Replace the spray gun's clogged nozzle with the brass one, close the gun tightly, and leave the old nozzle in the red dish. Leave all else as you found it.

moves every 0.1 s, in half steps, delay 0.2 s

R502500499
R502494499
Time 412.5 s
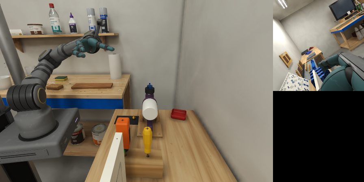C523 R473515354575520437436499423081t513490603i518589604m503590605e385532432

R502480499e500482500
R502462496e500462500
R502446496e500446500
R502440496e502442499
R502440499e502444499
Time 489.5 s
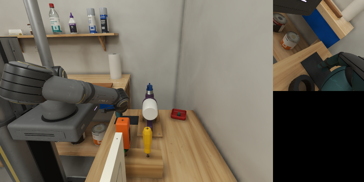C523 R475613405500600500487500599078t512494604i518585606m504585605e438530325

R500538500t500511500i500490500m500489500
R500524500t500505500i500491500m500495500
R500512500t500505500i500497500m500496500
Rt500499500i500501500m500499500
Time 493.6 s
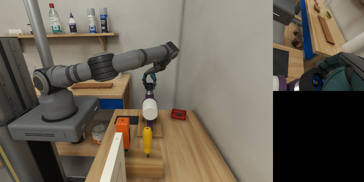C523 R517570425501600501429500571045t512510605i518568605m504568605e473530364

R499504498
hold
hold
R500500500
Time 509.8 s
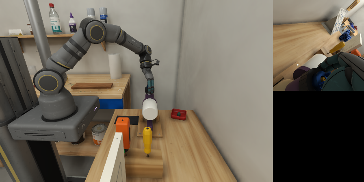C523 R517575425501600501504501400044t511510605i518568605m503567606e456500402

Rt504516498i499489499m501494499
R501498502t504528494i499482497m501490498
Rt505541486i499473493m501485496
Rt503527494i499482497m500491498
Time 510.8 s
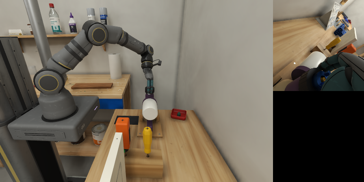C523 R517575425500600500501500400048t512508605i518570605m503569606e458502404

R500498500500382500500i500503500
R499498498500368500500t501499500
R499498498500362500500
R497500499500360500500
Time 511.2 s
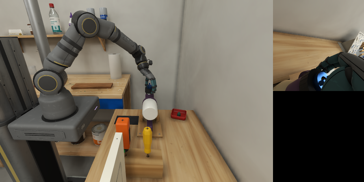C523 R517575425500600501563500423056t512505605i518573605m503574606e448491396

R497500499500360500500
R497500499500364500500
R499500498500376500500e484490441
R502500499502388499500
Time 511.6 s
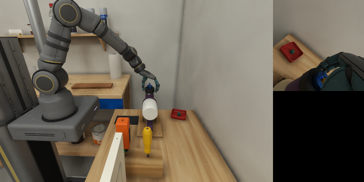C523 R517575425499600500599501484056t513505605i518573605m503574606e439485390

R503502498503392501500
R504498499503386501500m500499500
R507490500506378498500
R509484499507368500500
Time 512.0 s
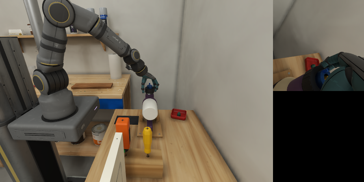C523 R516577425498600497582504557056t513505605i518574605m503574606e442488370

R509486496507364500500
R507492496506360501500
R502498496504358502500
R499500498503358501500e588606559
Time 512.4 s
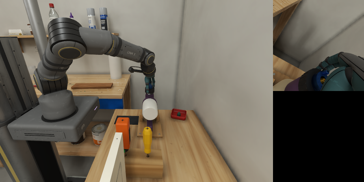C523 R517575425500600498528502596056t513505605i518574605m503573606e454507350

R497502499501368502500
R497502499501392502500
R498500501501422502500
R500498500500456500500
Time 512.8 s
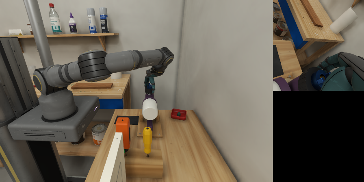C523 R517575425501600500450501587056t513505605i518574605m503573606e469527355

hold
hold
hold
hold
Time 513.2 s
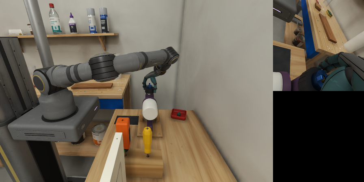C523 R517575425500600500429500571056t513505605i518574605m503573606e473530364

Rt500504500i500496500m500495500
R499500498498502501500t500505500
Ri500496500m500495500
R499500498500508500500t500504500i500495500m500495499
R499500498500530500500t500499500
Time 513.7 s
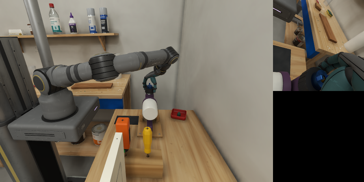C523 R517575425500600499430500571048t513509605i518570605m503569606e473530365

R501500497500558500500t500508499i500495499e475490442
R501500497500594500500t502528494i499483497m500491498
R501498497502624499500t504545484i499472493m501485496
R501498497502642499500t505548480i499468491m501483495
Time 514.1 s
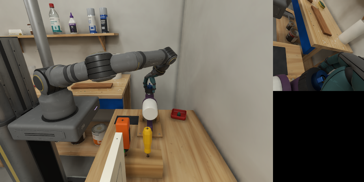C523 R517575425500600499446501584045t513510604i518568605m503567605e472529361

R500498500503648501500i499467489m501481494
R500498500503646501500t504542483i498471491m500482495
R498500501503640501500t504537488i496476494m500486497
R497502499502626499500t505530492i495482496m500489497
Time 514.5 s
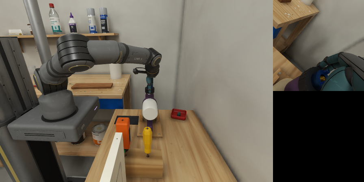C523 R517575425500600499524502597042t512512605i522566605m504566605e459516348

R499502498502612499500t505522496i497487498m501491498
R501500497502604499500t505514498i498492499m501494499e426416658
R501498497502600499500t505509500i499494500m501495500
R500496500502602499500t504507500i499495500m501496500
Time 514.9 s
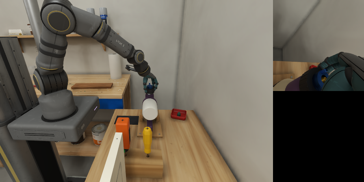C523 R517576425499600499586502551044t512511604i518568605m503566605e441487372

R500496500501604497500t502510499i499492499m501495499
R501498502499616498500t502519497i499486498m501491498
R501498502499630498500t503532491i499477495m501486496
R501498502499642498500t505544483i499469491m501482495
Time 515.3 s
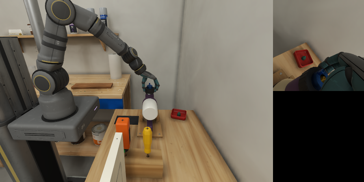C523 R517575425498600501600502500044t514511605i518569605m503567606e436484386

R501498502497648499500i499471492m501483496e578552556
R501498502497650499500t505541485i499473493m501485496
R501498502497648502500t504536489i499477495m501487497
R501498502497628502500t504529493i499482497m501490498
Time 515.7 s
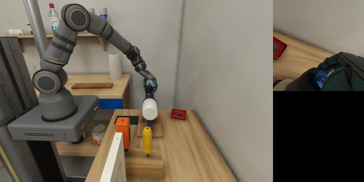C523 R517575425500600502568501427042t513511605i518567605m503565606e444489394

R501500502497600502500t503520496i499488498m501492498
R500500500498564501500t504515498i499491499m501494499
Rt504511498i499493499m501495498
R500498500t503508499i499494499m501495499
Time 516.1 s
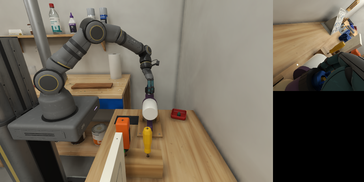C523 R517575425501600500500500400044t512511605i518568605m503567606e457502404

Rt503509499
Rt503516498i499489499m501493499
Rt504528494i499482497m501489497
Rt502519497i500488498m501493498
Rt500503500i500498500m500499500
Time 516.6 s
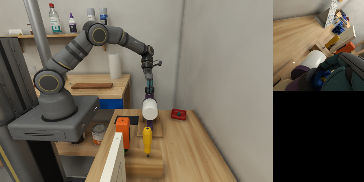C523 R517575425501600500495500400045t513510604i517568605m503567606e458503404

R500498500500492500500t500498500i500501500m500501500
R500498500498478501500t500498500i500502500m500502500
R500500500498456501500t500498500i500502500m500502500
R500500500499426503500t500497500i500503500m500503500e468460474
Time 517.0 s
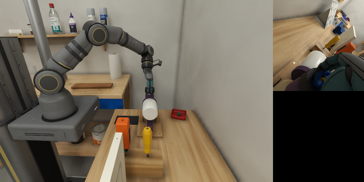C523 R517575425501600500497500400047t512509605i518569605m502568606e458502404

R500500500501398502500t500496500i500505500m501506500
R499498498500374500500i500503500
R499498498500360500500t500499500m501503499
R499500498500354500500m500500499
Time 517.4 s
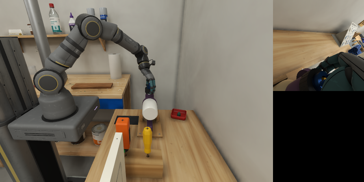C523 R517575425500600501550500413056t512505605i518574605m503574606e450493398

R497500499500356500500
R497500499500364500500
R497500499500374500500
R499500498500386500500
